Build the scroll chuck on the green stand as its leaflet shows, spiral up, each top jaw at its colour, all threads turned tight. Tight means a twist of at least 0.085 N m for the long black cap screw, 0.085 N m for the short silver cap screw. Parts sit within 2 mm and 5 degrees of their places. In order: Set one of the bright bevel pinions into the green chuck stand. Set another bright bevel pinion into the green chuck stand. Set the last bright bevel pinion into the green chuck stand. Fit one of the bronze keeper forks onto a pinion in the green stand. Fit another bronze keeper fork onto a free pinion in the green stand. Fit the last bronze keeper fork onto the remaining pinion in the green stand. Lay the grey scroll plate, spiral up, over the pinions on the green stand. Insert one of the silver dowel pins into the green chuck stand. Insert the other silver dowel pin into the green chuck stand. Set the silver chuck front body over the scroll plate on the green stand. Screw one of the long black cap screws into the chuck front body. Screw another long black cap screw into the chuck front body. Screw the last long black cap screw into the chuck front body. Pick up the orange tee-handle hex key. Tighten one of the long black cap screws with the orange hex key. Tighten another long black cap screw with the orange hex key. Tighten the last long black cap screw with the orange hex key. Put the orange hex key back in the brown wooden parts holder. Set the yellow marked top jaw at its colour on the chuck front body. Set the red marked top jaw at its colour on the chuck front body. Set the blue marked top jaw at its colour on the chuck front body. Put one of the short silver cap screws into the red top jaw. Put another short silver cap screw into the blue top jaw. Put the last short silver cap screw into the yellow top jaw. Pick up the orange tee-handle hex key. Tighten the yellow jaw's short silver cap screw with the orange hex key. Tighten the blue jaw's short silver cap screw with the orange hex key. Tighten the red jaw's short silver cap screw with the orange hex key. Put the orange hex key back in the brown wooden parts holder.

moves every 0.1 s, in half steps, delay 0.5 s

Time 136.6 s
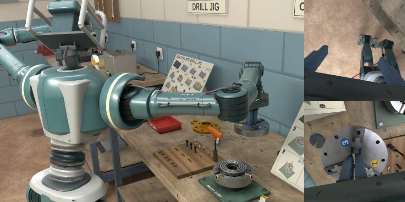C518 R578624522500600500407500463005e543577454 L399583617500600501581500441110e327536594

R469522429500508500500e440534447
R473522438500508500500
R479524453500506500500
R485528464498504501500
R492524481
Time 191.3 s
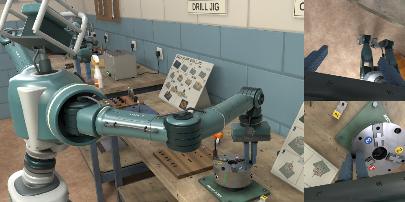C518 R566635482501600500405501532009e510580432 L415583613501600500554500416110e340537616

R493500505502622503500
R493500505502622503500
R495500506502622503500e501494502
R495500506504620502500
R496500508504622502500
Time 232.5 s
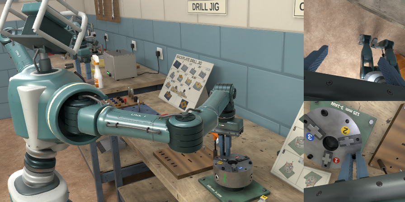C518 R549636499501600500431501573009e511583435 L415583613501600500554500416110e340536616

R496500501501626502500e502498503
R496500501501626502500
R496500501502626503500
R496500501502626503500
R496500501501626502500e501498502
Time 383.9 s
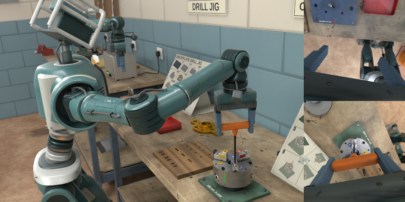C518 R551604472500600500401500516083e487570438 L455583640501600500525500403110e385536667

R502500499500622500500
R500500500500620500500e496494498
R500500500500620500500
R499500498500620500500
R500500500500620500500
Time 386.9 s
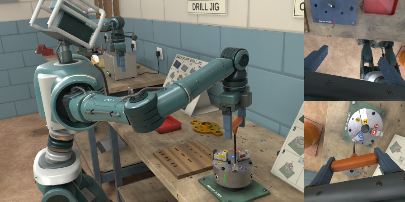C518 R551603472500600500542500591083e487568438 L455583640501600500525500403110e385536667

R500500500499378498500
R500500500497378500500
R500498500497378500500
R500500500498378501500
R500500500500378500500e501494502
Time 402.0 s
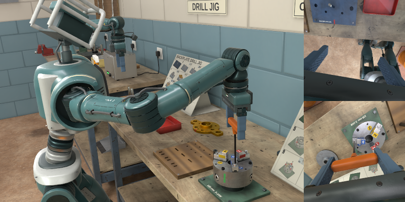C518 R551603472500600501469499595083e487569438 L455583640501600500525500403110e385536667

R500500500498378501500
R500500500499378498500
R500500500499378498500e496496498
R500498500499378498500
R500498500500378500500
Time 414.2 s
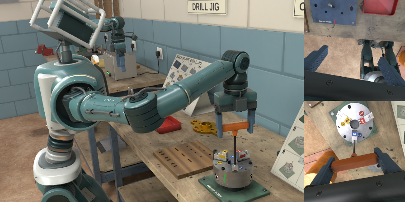C518 R551604472500600501599500516083e487568438 L455583640501600500525500403110e385536667

R547500570499448498500
R531518547502464499500
R516532523502480499500
R507532507
R501522502
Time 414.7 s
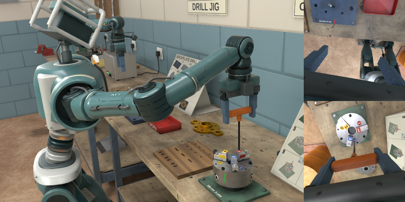C518 R559596483499600500589501547083e497563451 L455583640501600500525500403110e385536667

R500510500
hold
hold
hold
R499504498
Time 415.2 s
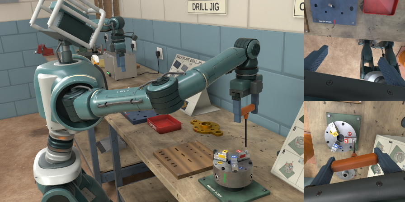C518 R565602492500600500576500565083e501565456 L455583640501600500525500403110e385536667

R500508497
R500512497
R502510499
R500506500
hold
hold
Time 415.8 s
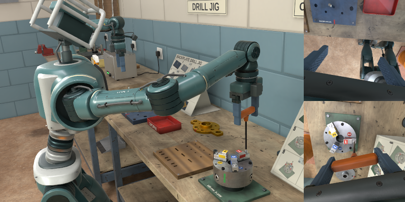C518 R565603491500600500576500565083e501566456 L455583640501600500525500403110e385536667

R500500500500542500500
R500500500501584502500
R500500500501602502500
R500500500501602502500
R500500500501604502500e497492500
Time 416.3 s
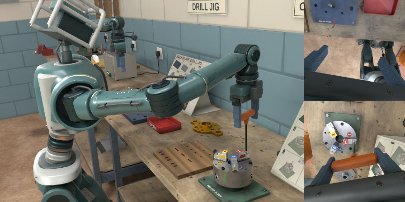C518 R565605491500600500576500565083e501566456 L455583640501600500525500403110e385536667

R500500500501604502500
R498500501501604502500
R498500501501596502500
R498498501
R500496500501510502500
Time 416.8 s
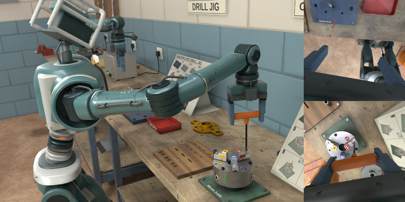C518 R565605491500600500599500487083e501566456 L455583640501600500525500403110e385536667

R498492501500492500500
R498490501500488500500
R498492501500450500500
R500496500500408500500
R502500499499384498500
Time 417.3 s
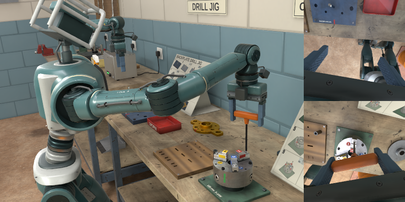C518 R565604491500600500575500433083e501565456 L455583640501600500525500403110e385536667

R502500499499378498500
R500500500497378500500
R500500500497380500500
R500500500499380498500
R500500500499378498500
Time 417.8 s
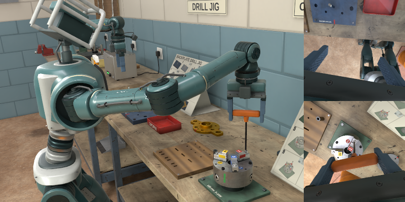C518 R565603491500600501599500483083e501565456 L455583640501600500525500403110e385536667

R500500500499378498500e499496498
R500500500499378498500
R500498500499378498500
R500500500497378500500
R500500500497378500500
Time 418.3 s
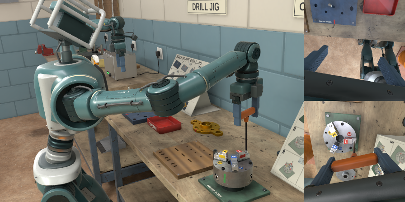C518 R565603491500600500561500580083e501566456 L455583640501600500525500403110e385536667

R500500500500378500500
R500500500500378500500
R500500500499378498500
R500500500499378498500
R500500500497378500500
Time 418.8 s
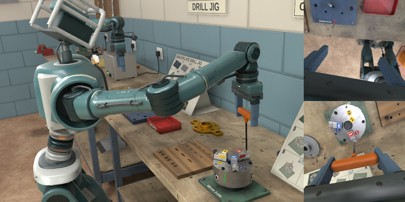C518 R565603491500600500457500590083e501566456 L455583640501600500525500403110e385536667

R500500500497378500500e497494500
R500500500499378498500
R500498500500378500500
R500498500498378501500
R500500500497378500500
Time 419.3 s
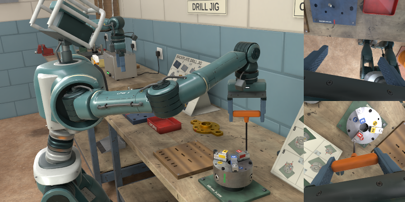C518 R565603491500600500400500504083e501567456 L455583640501600500525500403110e385536667

R500500500499386498500
R500500500500426500500
R500500500500470500500
hold
hold
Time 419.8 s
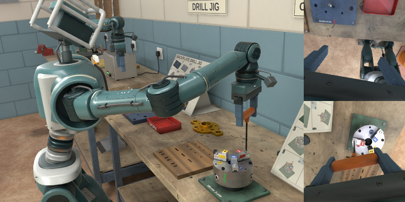C518 R565603491500600500450500413083e501566456 L455583640501600500525500403110e385536667

hold
R500502500
R500506500
R500510500
R499508498
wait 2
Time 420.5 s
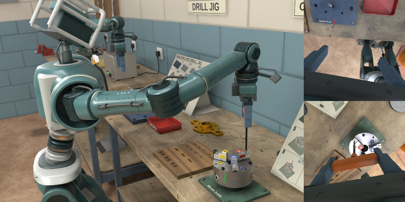C518 R565603491500600500482500402083e501567456 L455583640501600500525500403110e385536667

R500500500501550502500
R500500500501598502500
R500500500501622502500
R500500500501622502500e496494498
R500500500501622502500
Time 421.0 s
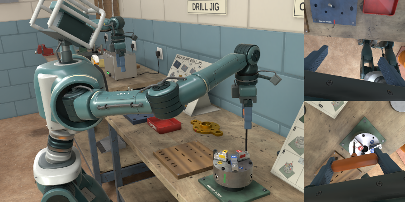C518 R565605491500600500481500402083e501567456 L455583640501600500525500403110e385536667

R500500500501624502500
R500500500501624502500
R500500500500624500500
R500500500500622500500
R500500500500624500500
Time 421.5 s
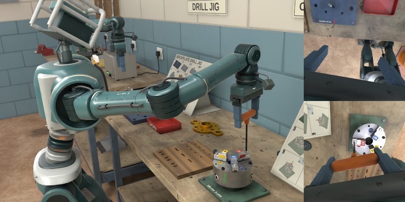C518 R565605491500600500412500452083e501567456 L455583640501600500525500403110e385536667

R500500500502624499500
R500500500502624499500
R500500500500624500500
R500500500501624502500e497490500
R500500500500622500500
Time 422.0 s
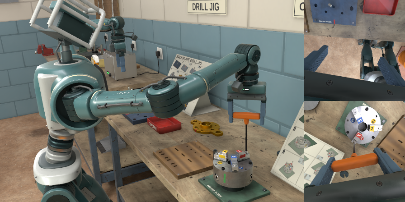C518 R565605491500600500417500556083e501567456 L455583640501600500525500403110e385536667

R500500500500624500500
R500500500501624502500
R502500499501624502500
R500500500500624500500
R500500500500624500500
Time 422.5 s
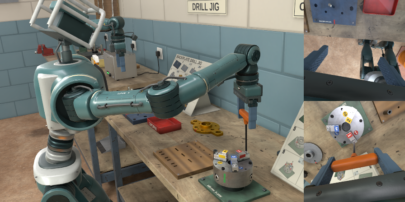C518 R565605491500600500514500599083e501566456 L455583640501600500525500403110e385536667

R499500498500624500500
R499500498503624500500
R500500500501624502500
R500498500501614502500
R500496500500566500500
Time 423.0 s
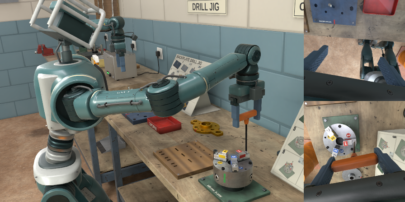C518 R565605491500600500595500532083e501566456 L455583640501600500525500403110e385536667

R500494500500514500500
R500490500
R500490500500488500500
R500494500500450500500
R500498500500406500500
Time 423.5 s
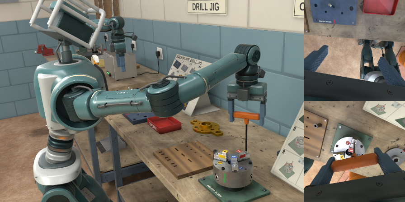C518 R565605491500600500575500434083e501566456 L455583640501600500525500403110e385536667

R500502500499384498500e499496498
R500502500499380498500
R498500501499378498500
R500500500499378498500
R500500500497378500500
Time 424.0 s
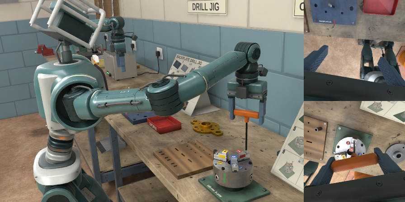C518 R565603491500600500589500454083e501566456 L455583640501600500525500403110e385536667

R499500498497380500500
R500500500499378498500
R500498500499378498500
R500498500499378498500
R500500500499378498500
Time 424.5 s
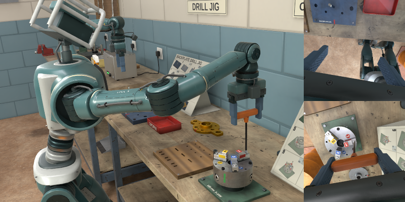C518 R565603491500600500582500557083e501566456 L455583640501600500525500403110e385536667

R500500500500378500500
R500500500498378501500e498494501
R500500500497378500500
R500498500499378498500
R500500500499378498500
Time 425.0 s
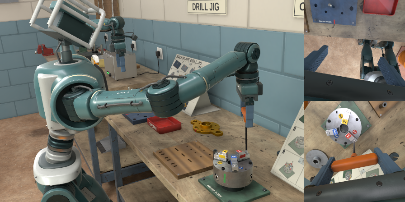C518 R565603491501600500488500599083e501567456 L455583640501600500525500403110e385536667

R500500500499378498500
R500500500499378498500
R500498500498378501500
R500500500498378501500
R500500500499378498500
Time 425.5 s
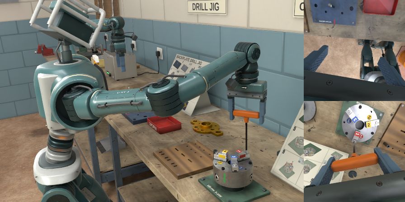C518 R565603491500600500406500535083e501566456 L455583640501600500525500403110e385536667

R500500500499378498500
R500500500499386498500
R500500500498426501500
R500500500
R500498500500496500500
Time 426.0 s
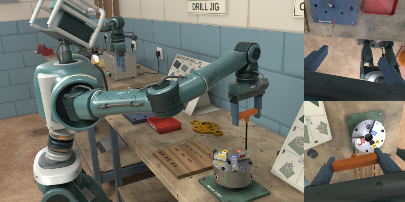C518 R565603491500600500425500434083e501567456 L455583640501600500525500403110e385536667

hold
R500500500
R501502502500498500500
R503504500
R502506499
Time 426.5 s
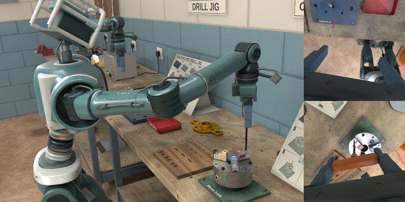C518 R565603491500600500481500402083e501567456 L455583640501600500525500403110e385536667

R500510500
hold
hold
hold
R500500500500550500500e496490498
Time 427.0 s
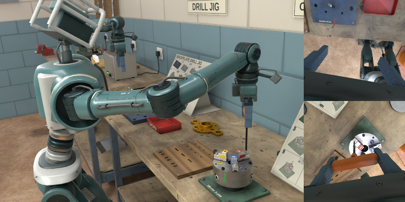C518 R565604491500600500482500402083e501567456 L455583640501600500525500403110e385536667

R500500500500598500500
R500500500503622500500
R500500500503622500500
R500500500503624500500
R501500502500624500500
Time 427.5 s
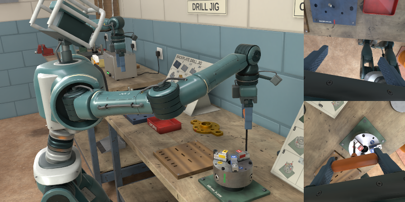C518 R565605491500600500479500402083e501567456 L455583640501600500525500403110e385536667

R501500502500624500500
R501500502502624499500
R502500499502624499500
R502500499502624499500
R502500499502624499500
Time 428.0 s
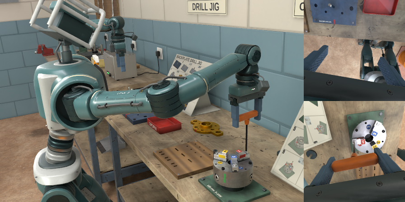C518 R565605491500600500404500472083e501567456 L455583640501600500525500403110e385536667

R500500500502624499500
R501500502502624499500e499494498
R503500500500624500500
R503500500500624500500
R502500499502624499500
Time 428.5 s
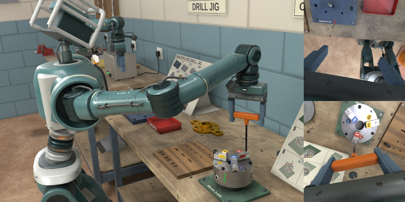C518 R565605491499600500432499573083e501567456 L455583640501600500525500403110e385536667

R500500500502624499500
R500500500502624499500
R503500500500624500500
R502500499501624502500
R502500499501624502500e497490500
